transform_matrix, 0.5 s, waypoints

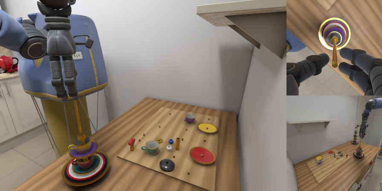R 522 -357 324, 0 0 -100, 71 -70 0, 18, tips 0 -21 177, 15 19 178, -15 20 178. Base. Camera 954 -623 475, -50 79 -35, 85 53 -1
matrix: 0.702 0.712 -0.004 0.522 0.712 -0.702 -0.001 -0.357 -0.003 -0.002 -1.000 0.324; gripper: 0.018; thumb: 0.000 -0.021 0.177; index: 0.015 0.019 0.178; middle: -0.015 0.020 0.178
base: 0.000 0.000 0.000

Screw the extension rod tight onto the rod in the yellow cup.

matrix: 0.642 0.766 0.004 0.523 0.766 -0.642 0.004 -0.357 0.005 0.001 -1.000 0.328; gripper: 0.000; thumb: 0.000 -0.012 0.177; index: 0.015 0.010 0.178; middle: -0.015 0.011 0.178
base: 0.000 0.000 -0.001
